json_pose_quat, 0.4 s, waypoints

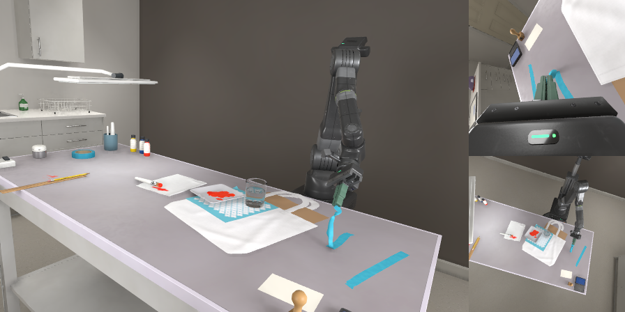R 544 228 115, 79 11 -61, -37 -70 -61, 1. Camera 1458 490 450, -79 -57 -23, -59 80 7
{"arm": {"position": [0.544, 0.228, 0.115], "rotation": [0.214, -0.838, 0.320, -0.387], "gripper": 0.001}}

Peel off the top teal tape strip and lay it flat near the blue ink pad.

{"arm": {"position": [0.554, 0.232, 0.121], "rotation": [0.220, -0.789, 0.456, -0.349], "gripper": 0.000}}
